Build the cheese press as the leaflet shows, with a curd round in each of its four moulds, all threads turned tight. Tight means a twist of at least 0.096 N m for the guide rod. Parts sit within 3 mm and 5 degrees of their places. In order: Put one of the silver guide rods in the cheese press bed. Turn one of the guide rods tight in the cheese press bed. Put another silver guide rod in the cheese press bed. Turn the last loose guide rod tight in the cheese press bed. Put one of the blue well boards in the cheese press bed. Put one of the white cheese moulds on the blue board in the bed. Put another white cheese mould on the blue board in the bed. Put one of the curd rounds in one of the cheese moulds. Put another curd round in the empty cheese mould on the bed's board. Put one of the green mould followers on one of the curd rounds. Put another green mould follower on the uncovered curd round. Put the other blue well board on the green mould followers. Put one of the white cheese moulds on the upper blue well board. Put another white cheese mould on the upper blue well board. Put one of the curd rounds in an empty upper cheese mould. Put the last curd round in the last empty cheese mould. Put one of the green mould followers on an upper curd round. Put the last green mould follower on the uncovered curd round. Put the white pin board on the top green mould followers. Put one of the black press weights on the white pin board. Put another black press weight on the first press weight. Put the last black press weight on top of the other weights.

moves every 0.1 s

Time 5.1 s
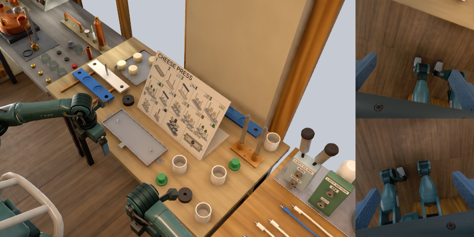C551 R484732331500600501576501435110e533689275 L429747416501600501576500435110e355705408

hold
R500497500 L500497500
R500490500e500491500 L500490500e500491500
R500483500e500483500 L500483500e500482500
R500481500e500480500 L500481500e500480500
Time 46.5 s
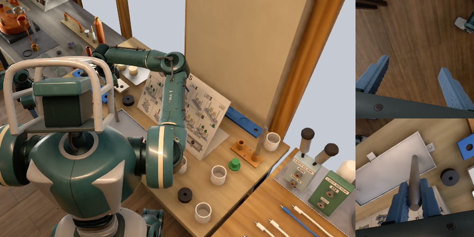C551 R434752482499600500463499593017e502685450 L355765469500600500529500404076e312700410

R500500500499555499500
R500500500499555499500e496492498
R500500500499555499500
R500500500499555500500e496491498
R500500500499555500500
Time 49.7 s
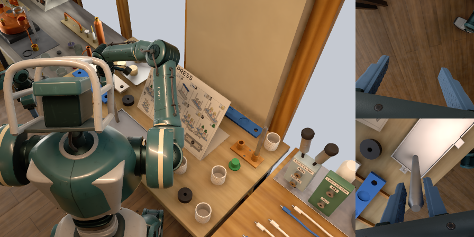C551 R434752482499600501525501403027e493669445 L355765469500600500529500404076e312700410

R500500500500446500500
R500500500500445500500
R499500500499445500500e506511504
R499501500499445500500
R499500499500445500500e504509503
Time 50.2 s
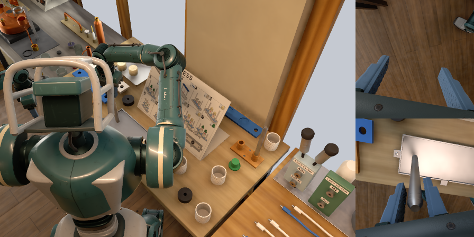C551 R434752482499600500596501472027e498676448 L355765469500600500529500404076e312699410

R500500499500445500500
R500500500500446500500e504508502
R500501500500446500500
R500500500500445500500
R500500500499445500500e503509502
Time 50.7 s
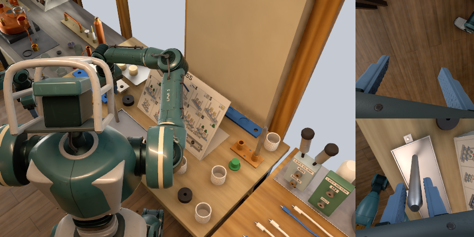C551 R434752482499600500573501569027e500682449 L355765469500600500529500404076e312700410

R500500500499445500500
R500500500500445500500e501505501
R500500501500445501500
R500500500500445500500
R500501500500445500500e501505501
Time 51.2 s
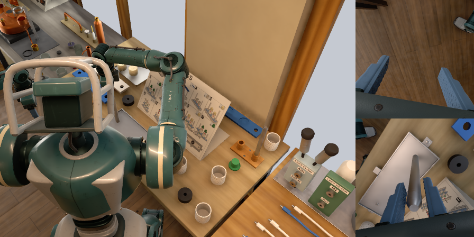C551 R434752482500600500478500598027e501686450 L355765469500600500529500404076e312700409

R500500500500445500500
R500500500500445500500
R500500500500445500500e501505501
R500500500500445500500
R500500500500445500500e502503500
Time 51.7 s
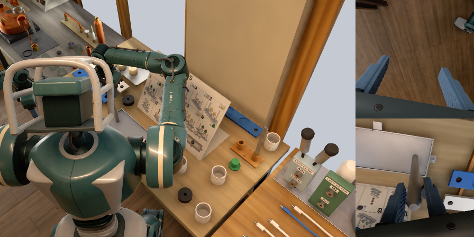C551 R434752482500600500405500531027e502689451 L355765469500600500529500404076e312700410

R500500500500445501500
R500500500500445501500
R500500500500445500500e500504501
R500500500500446500500
R499500500500449500500
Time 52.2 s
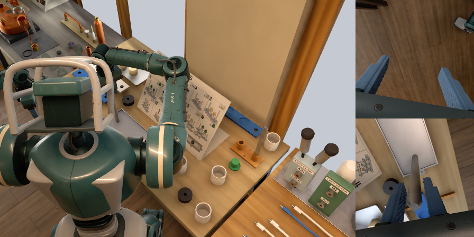C551 R434752482500600501425500434027e503691451 L355765469500600500529500404076e312700410

R500501500500468500500
R500500500500489500500e499498500
hold
hold
R500500500500523500472
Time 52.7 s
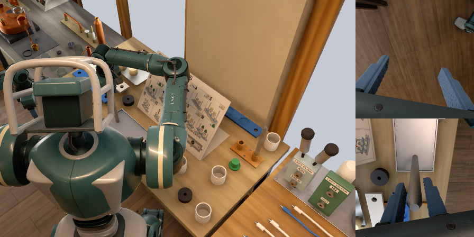C551 R434752482500600501447501415027e503692451 L355765469500600500529500404076e312700410

R500500500500546500500e498497500
R500500500500555500500
R500500500500555500500e499494499
R500500500500555500500
R500500500500555499500
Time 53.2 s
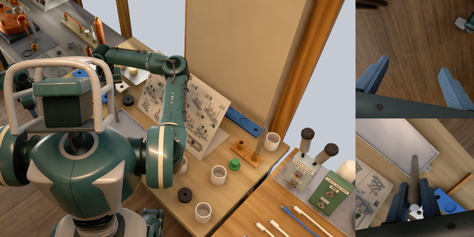C551 R434752482499600500400499494018e502690451 L355765469500600500529500404076e312700410

R500500500500556499500e497493499
R500500500500555499500
R500500500500555499500
R500500500500555499500e497493499
R500500500500555499500
